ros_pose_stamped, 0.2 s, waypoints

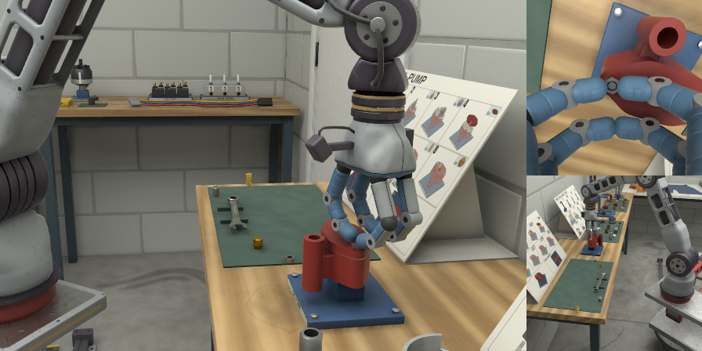R 391 -570 96, 0 0 -100, 57 82 0, 7, tips 18 -13 131, 18 11 131, -18 6 130, -18 -6 130. Camera -215 -723 343, 87 42 -26, 44 -90 2
pose: {position: {x: 0.3909, y: -0.5700, z: 0.0957}, orientation: {x: 0.297, y: 0.955, z: -0.001, w: 0.000}}
gripper: {position: 0.0072}
thumb: {thumb_x: 0.0183, thumb_y: -0.0127, thumb_z: 0.1308}
index: {index_x: 0.0184, index_y: 0.0106, index_z: 0.1313}
middle: {middle_x: -0.0184, middle_y: 0.0064, middle_z: 0.1298}
ring: {ring_x: -0.0184, ring_y: -0.0063, ring_z: 0.1296}

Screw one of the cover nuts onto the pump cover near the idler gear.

pose: {position: {x: 0.3860, y: -0.5742, z: 0.0957}, orientation: {x: 0.462, y: 0.887, z: -0.001, w: 0.000}}
gripper: {position: 0.0000}
thumb: {thumb_x: 0.0183, thumb_y: -0.0067, thumb_z: 0.1283}
index: {index_x: 0.0184, index_y: 0.0021, index_z: 0.1268}
middle: {middle_x: -0.0184, middle_y: 0.0010, middle_z: 0.1269}
ring: {ring_x: -0.0184, ring_y: -0.0014, ring_z: 0.1268}
